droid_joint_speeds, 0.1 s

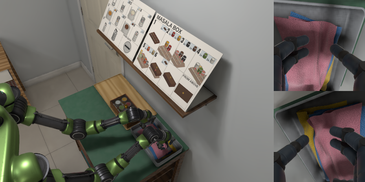R joints -1 36 81 -11 -64 -164, 777 -225 85, 24 0 -97, -94 23 -24, 34, tips 0 -26 145, 12 25 147, -12 25 147. L joints -24 43 66 -22 -58 -154, 777 -32 77, 26 0 -97, 97 -1 26, 34, tips 0 26 145, 12 -25 147, -12 -25 147. Torso joints 509. Base. Camera 227 -731 1343, 37 58 -72, 84 -55 0

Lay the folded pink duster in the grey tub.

[0.00, 0.00, 0.00, 0.00, 0.00, 0.00, 0.73, 0.000, 0.000, 0.000, 0.000, 0.000, 0.000, 0.000, 0.000, 0.000, 0.01, -0.18, 0.11, 0.02, 0.16, -0.01, 0.73, 0.000, 0.000, 0.000, 0.000, 0.000, 0.000, 0.000, 0.000, 0.000, 0.000, 0.000, 0.000, 0.00]
